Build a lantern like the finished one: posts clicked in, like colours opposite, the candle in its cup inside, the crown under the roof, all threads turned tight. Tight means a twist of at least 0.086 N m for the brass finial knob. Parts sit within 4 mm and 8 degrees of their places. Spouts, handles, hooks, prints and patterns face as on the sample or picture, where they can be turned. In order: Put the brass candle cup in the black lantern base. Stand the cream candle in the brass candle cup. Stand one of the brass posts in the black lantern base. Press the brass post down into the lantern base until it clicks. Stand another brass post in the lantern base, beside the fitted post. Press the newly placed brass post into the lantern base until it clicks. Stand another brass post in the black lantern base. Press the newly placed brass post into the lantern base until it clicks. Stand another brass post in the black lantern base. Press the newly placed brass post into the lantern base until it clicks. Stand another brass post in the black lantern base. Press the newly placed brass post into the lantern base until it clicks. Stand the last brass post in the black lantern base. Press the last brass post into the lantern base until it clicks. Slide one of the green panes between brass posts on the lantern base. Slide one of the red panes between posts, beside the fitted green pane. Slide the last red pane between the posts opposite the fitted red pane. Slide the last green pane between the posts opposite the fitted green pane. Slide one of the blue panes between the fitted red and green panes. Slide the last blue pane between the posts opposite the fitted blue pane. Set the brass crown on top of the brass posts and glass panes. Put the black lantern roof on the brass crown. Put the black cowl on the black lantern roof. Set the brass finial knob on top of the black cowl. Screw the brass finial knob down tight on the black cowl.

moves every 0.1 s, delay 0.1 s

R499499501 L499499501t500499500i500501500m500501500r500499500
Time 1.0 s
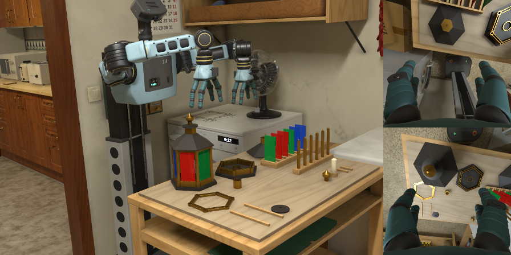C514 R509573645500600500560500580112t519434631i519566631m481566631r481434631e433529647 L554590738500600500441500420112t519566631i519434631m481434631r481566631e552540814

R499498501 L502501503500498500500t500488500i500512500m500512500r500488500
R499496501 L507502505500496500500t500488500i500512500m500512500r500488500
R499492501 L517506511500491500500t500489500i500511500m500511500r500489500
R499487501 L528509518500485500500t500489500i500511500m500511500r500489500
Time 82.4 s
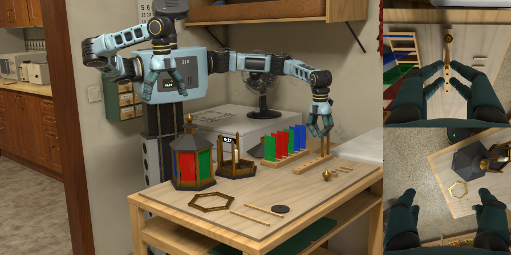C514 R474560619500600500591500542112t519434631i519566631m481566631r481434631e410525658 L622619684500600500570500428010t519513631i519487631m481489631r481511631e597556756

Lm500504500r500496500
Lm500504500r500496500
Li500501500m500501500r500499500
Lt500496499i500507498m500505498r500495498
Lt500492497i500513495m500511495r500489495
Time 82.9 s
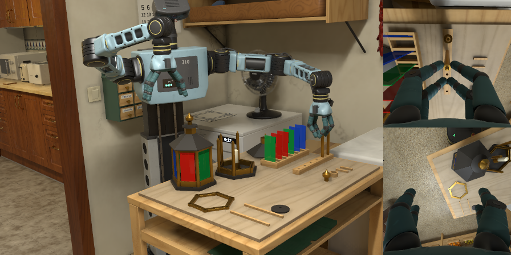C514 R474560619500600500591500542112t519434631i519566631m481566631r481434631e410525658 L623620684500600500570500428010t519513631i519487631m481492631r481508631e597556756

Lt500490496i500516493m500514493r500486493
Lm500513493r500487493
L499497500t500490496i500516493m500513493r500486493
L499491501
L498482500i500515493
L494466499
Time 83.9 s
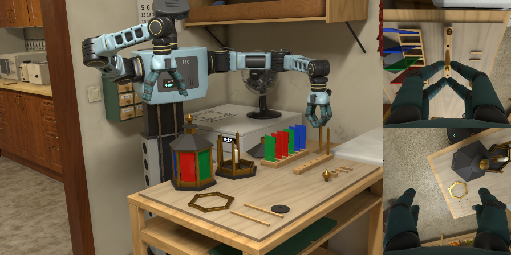C514 R474560619500600500591500542112t519434631i519566631m481566631r481434631e410525658 L619607682500600500570499428007t519512630i519489631m481494630r481506630e597551757

L424498474
L422501473
L421501474500501501500
L422501474
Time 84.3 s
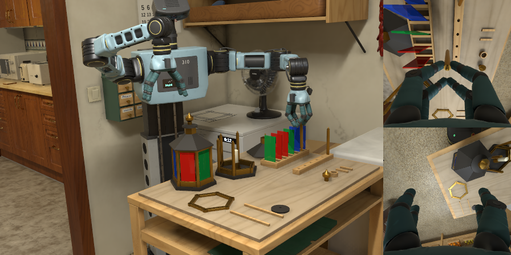C514 R474560619500600500591500542112t519434631i519566631m481566631r481434631e410525658 L595605673501600501569500428007t519512630i519489631m481494630r481506630e596551750

L422500474
L422501474500501501500e476501456
L423501474e472498455
L427503476e469501457
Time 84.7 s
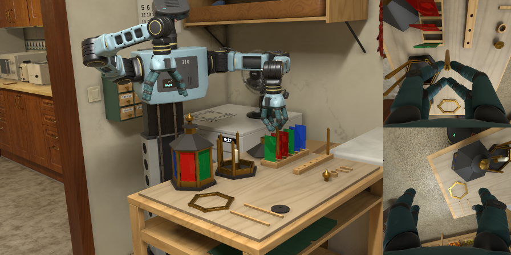C514 R474560619500600500591500542112t519434631i519566631m481566631r481434631e410525658 L570605663501600501569500427006t519512630i519489631m481494630r481506630e590552737

L434506478499501500500e469503462
L453512485
L473516492
L490512498
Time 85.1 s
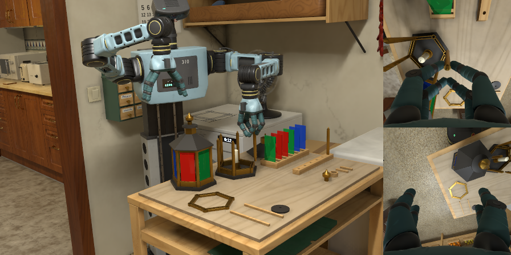C514 R473560619500600500591500542112t519434631i519566631m481566631r481434631e410525658 L548608655501600501568500426006t519512630i519489631m481494630r481506630e581552723

hold
L500502502
hold
hold
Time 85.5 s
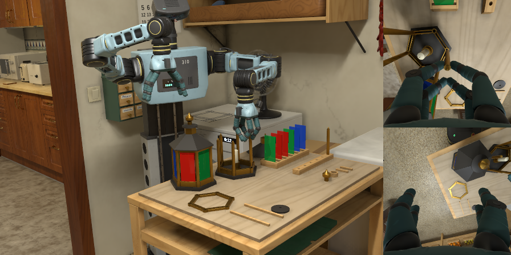C514 R474560619500600500591500542112t519434631i519566631m481566631r481434631e410525658 L545611654501600500568500426006t519512630i519489631m481494630r481506630e580554722

hold
L500499501
hold
L501499501
hold
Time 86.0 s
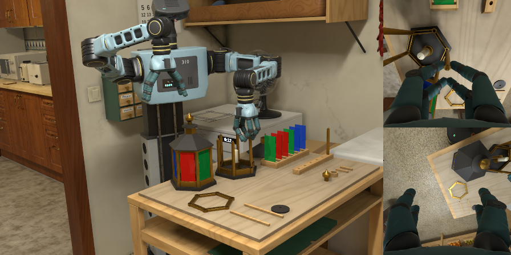C514 R474560619500600500591500542112t519434631i519566631m481566631r481434631e410525658 L545611654500600500568500426006t519512630i519489631m481494630r481506630e580554722

L501499502
hold
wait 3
L499501501
L499502502
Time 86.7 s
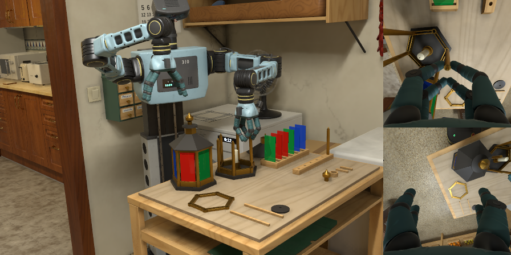C514 R473560619500600500591500542112t519434631i519566631m481566631r481434631e410525658 L545611654500600500568500426006t519512630i519489631m481494630r481506630e580554722

L499503502
L499503502
L500504502
L500505502
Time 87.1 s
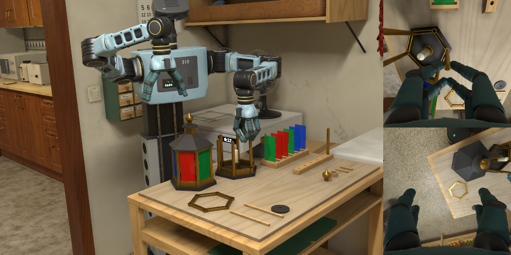C514 R473560619500600500591500542112t519434631i519566631m481566631r481434631e410525658 L545612654500600500568500426006t519512630i519489631m481494630r481506630e580554722

L500506501
L500507501
L501507501
L501507502
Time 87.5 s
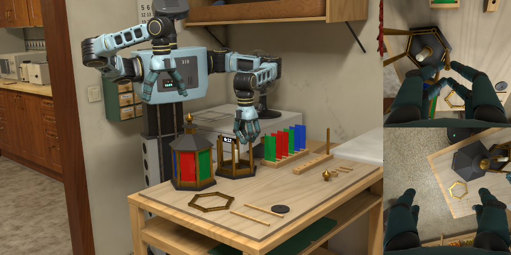C514 R473560619500600500591500542112t519434631i519566631m481566631r481434631e410525658 L545614654500600500568500426006t519512630i519489631m481494630r481506630e580555722

hold
hold
L500500501
hold
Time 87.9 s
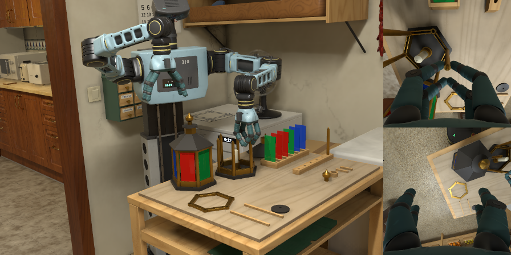C514 R473560619500600500591500542112t519434631i519566631m481566631r481434631e410525658 L545616654500600500568500426006t519512630i519489631m481494630r481506630e580556723

hold
Lt500493497i500512495m500510495r500490495
Lt500497499i500504498m500503498r500497498
Lt500501500i500499500m500499500r500501500
Lt500503500i500497500m500497500r500503500
Lt500505500i500496500m500495500r500505500
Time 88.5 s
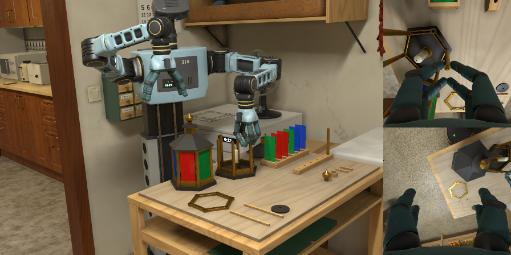C514 R473560619500600500591500542112t519434631i519566631m481566631r481434631e410525658 L545616654500600500568500426010t519513631i519487631m481493630r481507630e580556722

hold
Lt500501500m500493500r500507500
L500500501r500506500
Lt500500501i500499500m500495501r500505501
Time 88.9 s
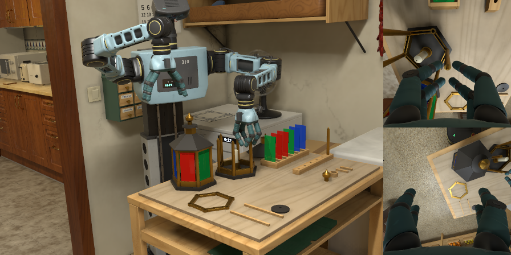C514 R473560619500600500591500542112t519434631i519566631m481566631r481434631e410525658 L545616654500600500568500426016t519517630i519484631m481487630r481513630e580556722

L500503501
L500505502m500498501r500502501
L500510502
L500514502r500501500
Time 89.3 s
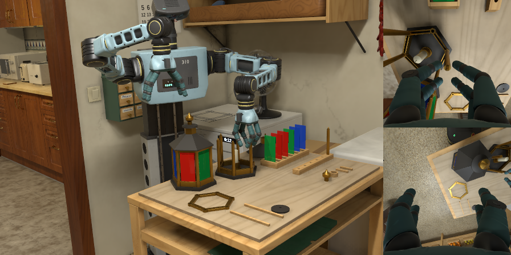C514 R473560619500600500591500542112t519434631i519566631m481566631r481434631e410525658 L545617654500600500568500426017t519517631i519483631m481484631r481516631e580556722

L502517503
L504520504
L506526506
L507531507500500501500
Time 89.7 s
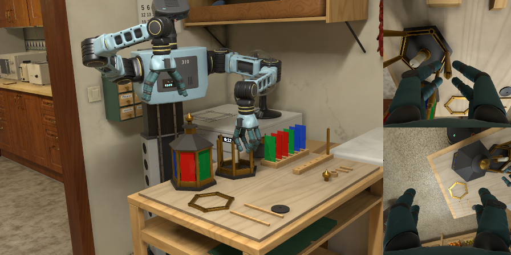C514 R473560619500600500591500542112t519434631i519566631m481566631r481434631e410525658 L546622654500600500568500426018t519517631i519483631m481483631r481517631e580558723

L505529506
L503522504
L500516502
L499513501
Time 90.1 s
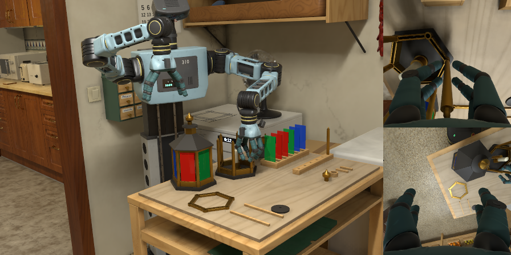C514 R474560619500600500591500542112t519434631i519566631m481566631r481434631e410525658 L548632656500600501568501426018t519517631i519483631m481483631r481517631e580562724

L499511501
L500512502
L501512502
L502511501500500500500
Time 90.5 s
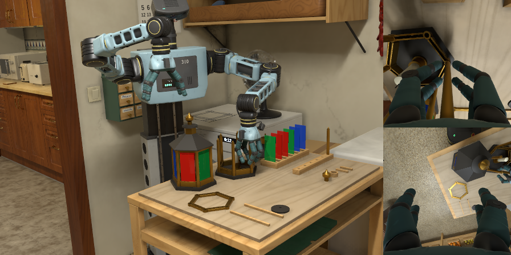C514 R473560619500600500591500542112t519434631i519566631m481566631r481434631e410525657 L547634656500600500568500426018t519517631i519483631m481483631r481517631e579564724

hold
hold
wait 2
L501501502t500505500i500496500m500495500r500504500
L501492502
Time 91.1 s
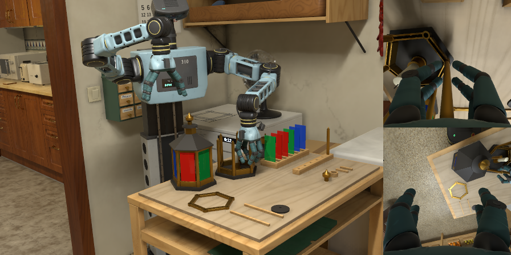C514 R473560619500600500591500542112t519434631i519566631m481566631r481434631e410525657 L547634656500600499568500426018t519517631i519483631m481483631r481517631e579564724

L501484502
L500474502i500498500
L499456502
L501441503
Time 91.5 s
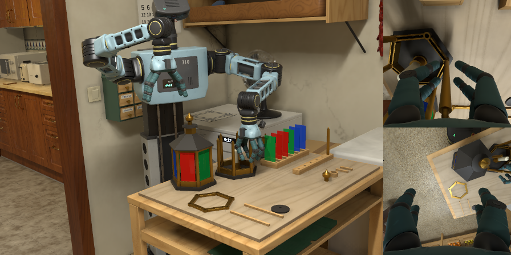C514 R474561618500600500591500542112t519434631i519566631m481566631r481434631e410525657 L548630656500600500568500426026t519522632i519479631m481479631r481521631e581562725

L510432506500501500500
L523433511500503500500
L544451519501505500500
L561472527501507500500
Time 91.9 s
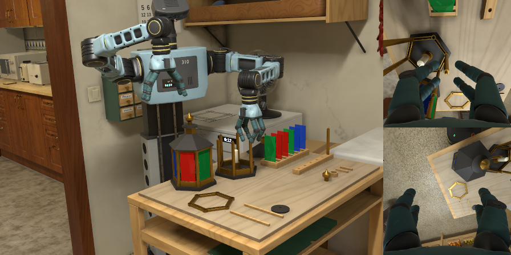C514 R473560619500600500591500542112t519434631i519566631m481566631r481434631e410525658 L550610657500600499567500426027t519522631i519479631m481478631r481521631e584554727

L573490532501508500500
L578499534500508500500e526497548
L578503534500508500500e521498546
L578504534500508500500e517497543
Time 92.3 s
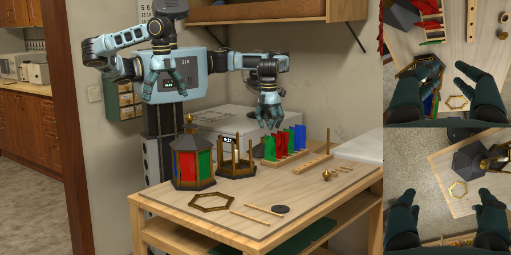C514 R474560619500600500591500542112t519434631i519566631m481566631r481434631e410525658 L575603668499600499559500420027t519522631i519479631m481478631r481521631e594551746

L578504534501509499500e512499539
L578504534501509499500
L578504534500509499500
L577504534500508499500
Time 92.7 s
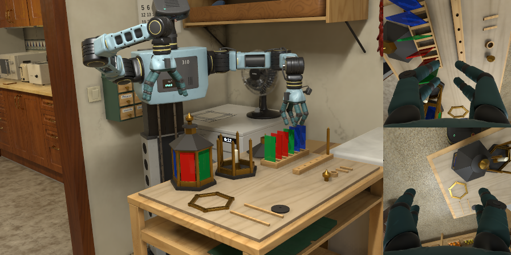C514 R474560619500600500591500542112t519434631i519566631m481566631r481434631e410525658 L598604679499600500552500415027t519522631i519479631m481478631r481521631e597550756

L573506532500508499500
L566508529500507499500
L547513521500506499500
L528517513
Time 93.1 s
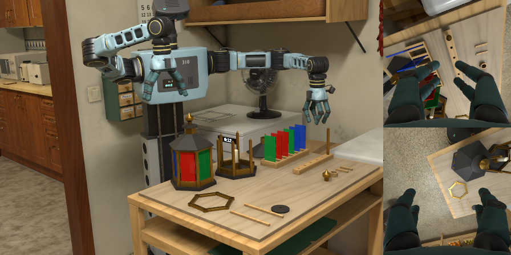C514 R474560619500600500591500542112t519434631i519566631m481566631r481434631e410525658 L623606690499600500544500410027t519522631i519479631m481478631r481521631e598551763

L511514506
hold
L499502501
hold
